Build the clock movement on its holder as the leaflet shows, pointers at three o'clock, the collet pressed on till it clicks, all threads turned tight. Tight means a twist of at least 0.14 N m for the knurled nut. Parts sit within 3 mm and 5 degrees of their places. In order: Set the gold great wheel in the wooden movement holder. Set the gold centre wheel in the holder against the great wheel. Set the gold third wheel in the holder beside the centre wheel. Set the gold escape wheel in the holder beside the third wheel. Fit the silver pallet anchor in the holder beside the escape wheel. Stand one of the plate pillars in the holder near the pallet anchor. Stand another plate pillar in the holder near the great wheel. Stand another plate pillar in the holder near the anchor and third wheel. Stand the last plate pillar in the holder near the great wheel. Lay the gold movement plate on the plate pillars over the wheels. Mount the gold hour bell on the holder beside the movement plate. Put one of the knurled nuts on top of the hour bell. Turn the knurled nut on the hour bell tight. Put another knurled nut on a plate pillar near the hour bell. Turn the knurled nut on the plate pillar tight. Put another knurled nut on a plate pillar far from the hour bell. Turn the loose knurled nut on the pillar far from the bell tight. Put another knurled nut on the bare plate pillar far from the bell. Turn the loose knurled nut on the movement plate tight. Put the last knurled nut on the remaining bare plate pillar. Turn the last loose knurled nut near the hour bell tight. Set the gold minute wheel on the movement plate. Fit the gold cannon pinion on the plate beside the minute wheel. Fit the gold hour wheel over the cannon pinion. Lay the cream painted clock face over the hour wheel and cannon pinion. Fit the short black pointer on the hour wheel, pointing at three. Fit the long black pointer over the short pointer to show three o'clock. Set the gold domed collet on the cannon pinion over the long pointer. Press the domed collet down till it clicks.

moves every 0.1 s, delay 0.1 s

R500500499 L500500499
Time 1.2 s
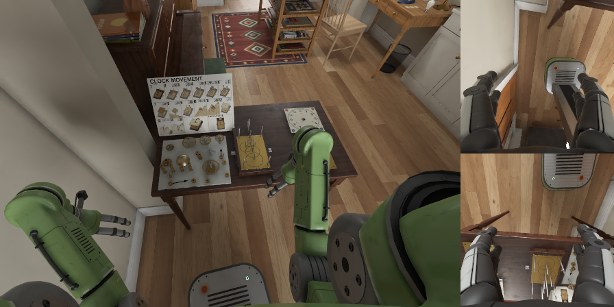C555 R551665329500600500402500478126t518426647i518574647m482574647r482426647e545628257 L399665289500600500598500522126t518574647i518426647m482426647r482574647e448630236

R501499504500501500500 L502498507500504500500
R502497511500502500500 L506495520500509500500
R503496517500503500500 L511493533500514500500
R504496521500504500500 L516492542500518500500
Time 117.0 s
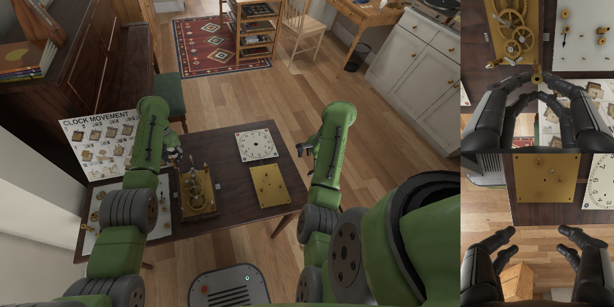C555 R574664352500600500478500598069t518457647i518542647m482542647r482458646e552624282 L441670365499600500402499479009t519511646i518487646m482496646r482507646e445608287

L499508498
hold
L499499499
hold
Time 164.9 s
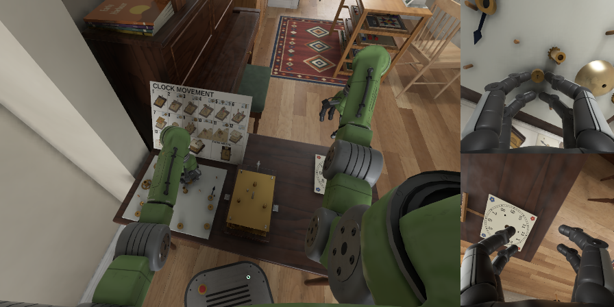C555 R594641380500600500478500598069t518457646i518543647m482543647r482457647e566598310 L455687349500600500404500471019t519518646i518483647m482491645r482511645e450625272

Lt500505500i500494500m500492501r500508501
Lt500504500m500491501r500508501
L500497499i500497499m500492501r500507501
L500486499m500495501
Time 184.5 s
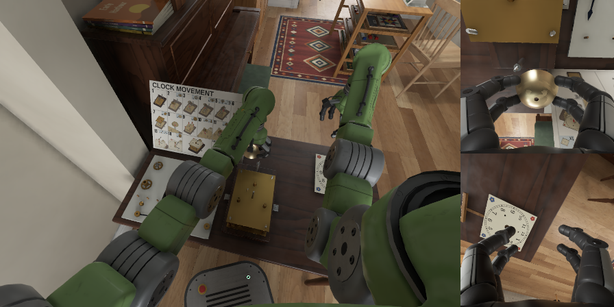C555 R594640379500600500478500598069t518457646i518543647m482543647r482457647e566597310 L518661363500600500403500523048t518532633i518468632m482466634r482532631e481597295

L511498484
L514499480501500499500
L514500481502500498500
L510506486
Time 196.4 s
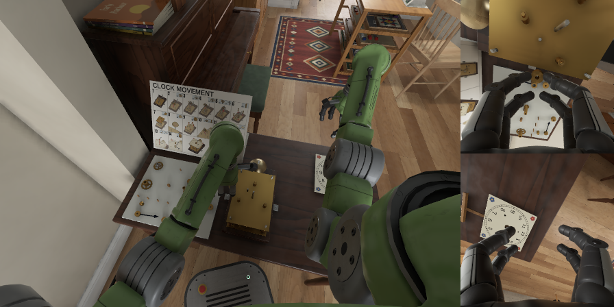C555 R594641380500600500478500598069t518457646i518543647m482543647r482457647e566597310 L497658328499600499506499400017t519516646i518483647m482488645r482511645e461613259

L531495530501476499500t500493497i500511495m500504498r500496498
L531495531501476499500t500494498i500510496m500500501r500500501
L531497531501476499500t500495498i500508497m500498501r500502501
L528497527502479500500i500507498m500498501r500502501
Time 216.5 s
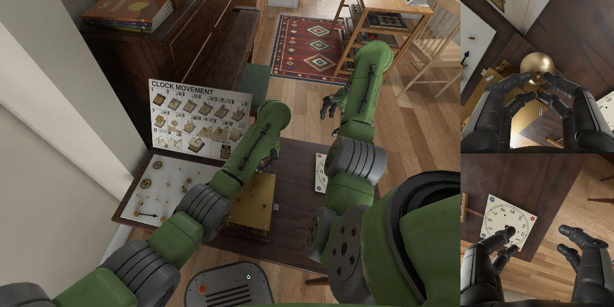C555 R594639379500600500478500598069t518457646i518543647m482543647r482457647e566595310 L528662351500600500592500539017t519517647i518484647m482491644r482509644e484611287

L499499499500502500500t500488496
Lt500489496i500515494m500505498r500495498
Lt500490497i501514495m500504499r500496499
Lt500493498i500510497m500502500r500498500
L499498498t500498499i500504499m500501499r500499499
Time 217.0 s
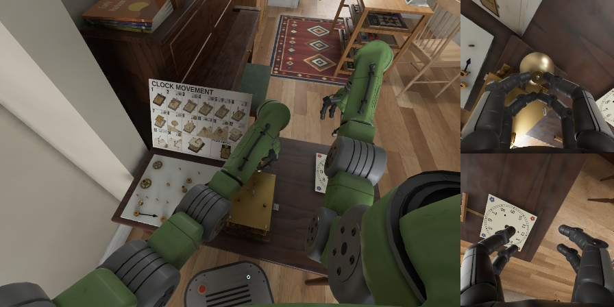C555 R594639379500600500478500598069t518457646i518543647m482543647r482457647e566595310 L528662351500600500594500535016t519516647i518484647m482494644r482507644e484611287

L499498498t500501500i500500499m500500499r500500499
Li500499500m500499500r500501500
L500498499500496500500t500501500i500498500m500498500r500502500
L502498501500475500500t500502500i500498500m500497500r500503500
L505499503500454500500t500505500i500495500m500492501r500507501
L506499504500444500500t500504500i500497500m500490502r500510502
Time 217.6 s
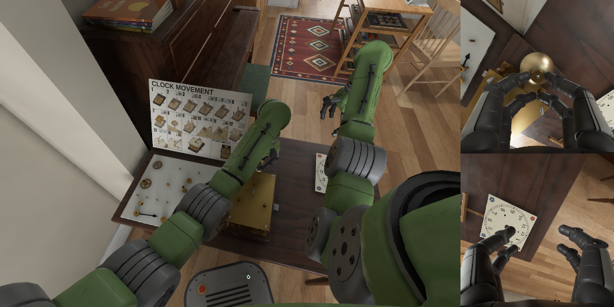C555 R594639379500600500478500598069t518457646i518543647m482543647r482457647e566595310 L528661351500600500587500549021t519518647i518481647m482491643r482509643e485610288

L505499506500442500500m500491503r500509503
L502499507500441500500m500493502r500507502
L500499508501441500500r500504501
L498499507501441500500
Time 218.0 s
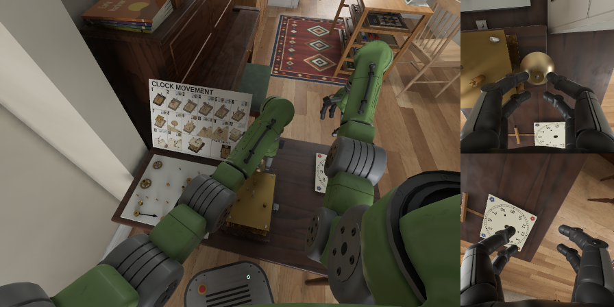C555 R594639379500600500478500598069t518457646i518543647m482543647r482457647e566595310 L530661354500600499520501598028t519522647i518479647m482481646r482519646e486604290

L497499506500442500500
L495499506500442500500
L494498505501442500500m500499501r500501501e498493505
L492499503501442500500
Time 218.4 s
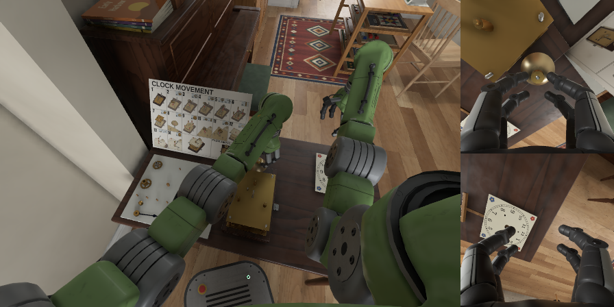C555 R594639379500600500478500598069t518457646i518543647m482543647r482457647e566595310 L529662358500600499437500578028t519522647i518479647m482479646r482521646e487598293

L490499502500442500500m500499500r500501500
L490499500500441499500
L490499499500441500500
L490500496500442500500e495502498
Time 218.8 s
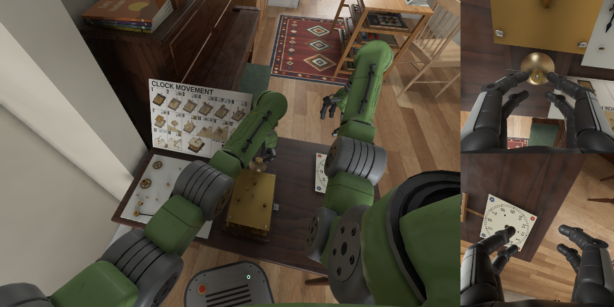C555 R594639379500600500478500598069t518457646i518543647m482543647r482457647e566595310 L526661359500600500400500502028t519522647i518479647m482478647r482522647e485596293

L491499494500442500500e495506496
L492499493500442500500e495506495
L494498492500441500500e496504495
L495500490500442500500
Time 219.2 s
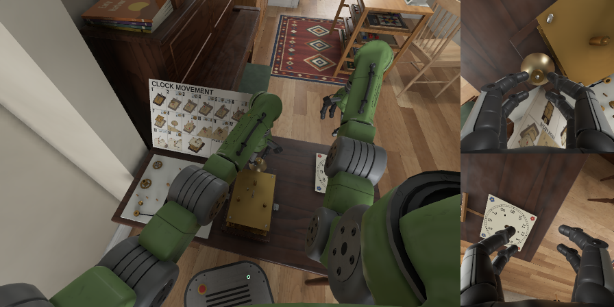C555 R594639379500600500478500598069t518457646i518543647m482543647r482457647e566595310 L523662358500600500434500425028t519522647i518479647m482478647r482522646e482598291

L497500490500442500500e498503494
Re501502502 L499500490500441500500e499501495
L501499490500441500500e500502495
Re501502502 L503499491500442500500e502500496
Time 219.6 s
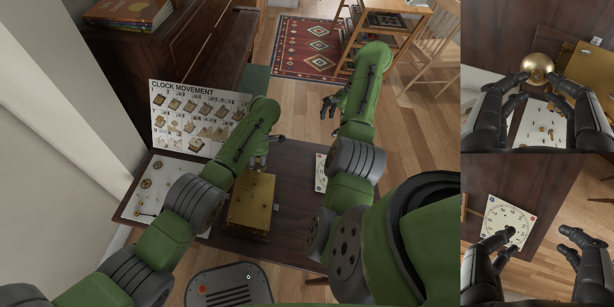C555 R594639379500600500478500598069t518457646i518543647m482543647r482457647e566595310 L522662354500600500516500401028t519522647i518479647m482478647r482522646e481599288

L505500491500442500500e503502498
L506499493500441500500e504499499
L506499494500445500500
L504499497500466500500
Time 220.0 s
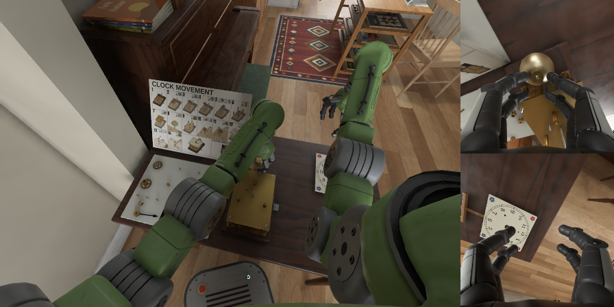C555 R594639379500600500478500598069t518457646i518543647m482543647r482457647e566596310 L524662351500600500586500449028t519522647i518479647m482478647r482522646e481600286

L501499498500488500500
hold
hold
Lt500496499i500503500m500503500r500498500
Lt500494499i500505500m500505500r500496500
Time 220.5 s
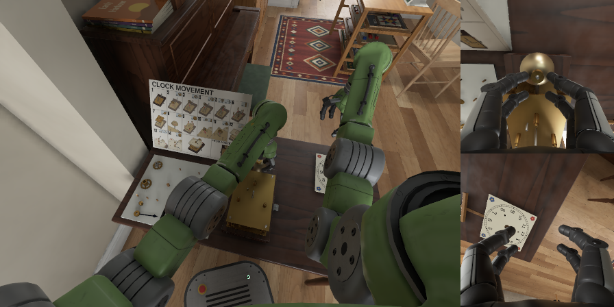C555 R594639379500600500478500598069t518457646i518543647m482543647r482457647e566596310 L525662350500600500597500477028t519522647i518479647m482478647r482522646e482598286

Li500505500r500496500
Lt500496500i500505500m500505500r500496500
Lt500501500i500502500m500505500r500496500
Li500500499m500505500r500496500
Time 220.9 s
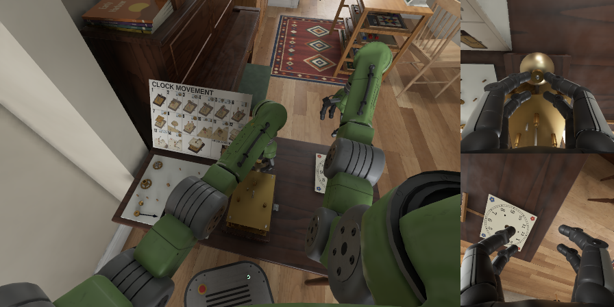C555 R594639379500600500478500598069t518457646i518543647m482543647r482457647e566596310 L525662350500600500597500477018t519517646i518483647m482483647r482518646e482598286

Lm500505500r500496500
Lm500505500r500496500
Lm500505500r500496500
Lm500505500r500495500
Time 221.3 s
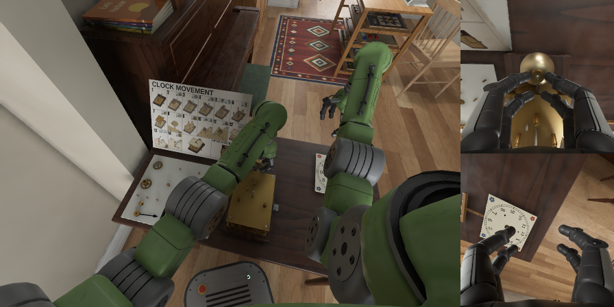C555 R594639379500600500478500598069t518457646i518543647m482543647r482457647e566596310 L525662350500600500597500477020t519518646i518482646m482489647r482513646e482598286

Li500499500m500505500r500495500
Lm500504500r500495500
Lm500503500r500495500
Lt500494498i500510497m500510495r500491496
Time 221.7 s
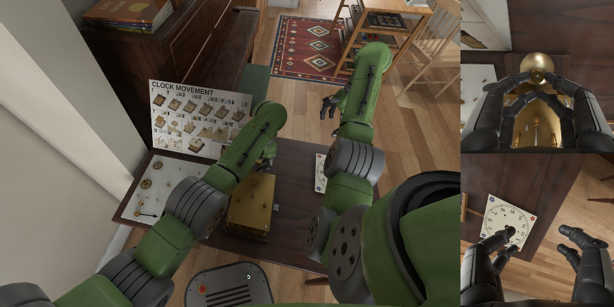C555 R594639379500600500478500598069t518457646i518543647m482543647r482457647e566596310 L525662350500600500597500477021t519518646i518482646m482494647r482508647e482598286

Lt500480492i500529487m500528483r500473484
Lt500500501i500501500m500503499r500497499
Lt500488495i500518492m500521489r500479489
Lt500475487i500535480m500536474r500464475
L499500499500504500500t500468480i500544469m500544461r500455462
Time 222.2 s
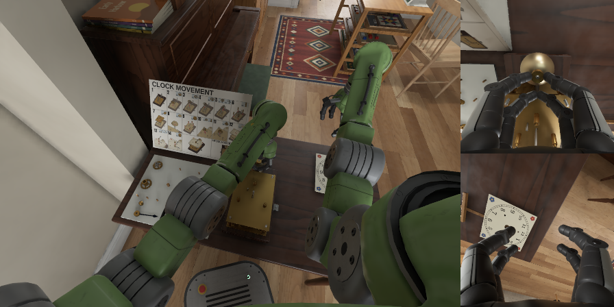C555 R594639379500600500478500598069t518457646i518543647m482543647r482457647e566596310 L525662350500600500597500477016t519516646i518484646m482495647r482506647e482598286

L496500500500523500500t500469481i500543470m500544462r500456463
L493499501500544499500i500544470r500456463
L492499503500554499500
Re501499502 L493499505500556500500e499510506
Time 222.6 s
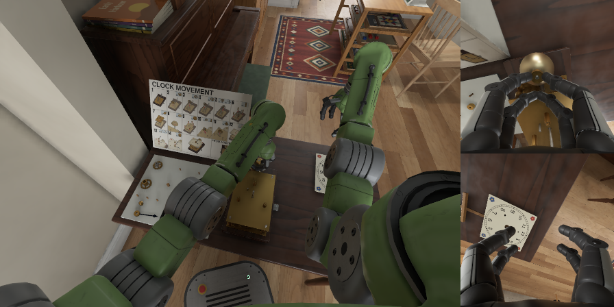C555 R594639379500600500478500598069t518457646i518543647m482543647r482457647e566596310 L524662351500600500584500446013t519514645i518485645m482496646r482505646e481600286

L495499506500556500500
L496499507500557500500
L498499507500557500500
L500499507501556500500
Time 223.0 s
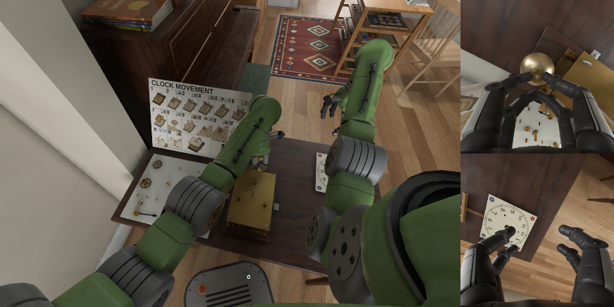C555 R594638380500600500478500598069t518457646i518543647m482543647r482457647e566594310 L522661354500600499516499401013t519514645i518485645m482496646r482505646e481602288

L502499507500556500500
L504499506500556500500
L505499505500556499500
L506499503500557499500
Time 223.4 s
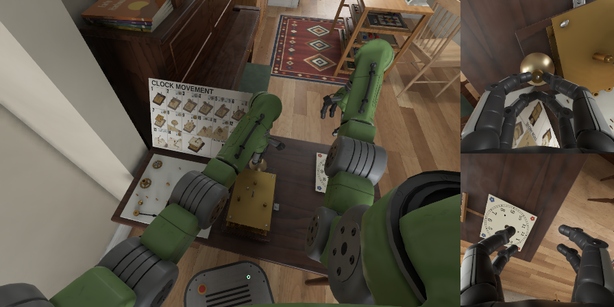C555 R594638379500600500478500598069t518457646i518543647m482543647r482457647e566594310 L523661358500600500437499422013t519514645i518485645m482496646r482505646e483602291

L507499502500557500500
L507499500501552500500
L505499499501533500500
hold
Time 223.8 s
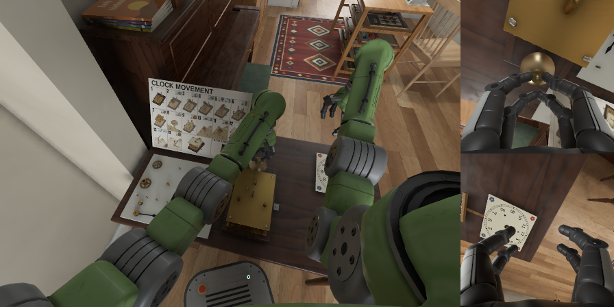C555 R594638379500600500478500598069t518457646i518543647m482543647r482457647e566594310 L526661359500600500400500493013t519514645i518485645m482496646r482505646e485602293

hold
L499499498
L499499498500500500500
L500499498500503500500
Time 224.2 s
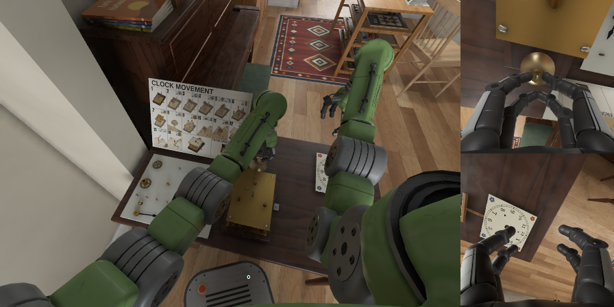C555 R594638379500600500478500598069t518457646i518543647m482543647r482457647e566594310 L526661359500600500400500504013t519514645i518485645m482496646r482505646e485602293

L502499498500517500500
L504499497500533500500
L505499496500540500500
L505499495500541500500
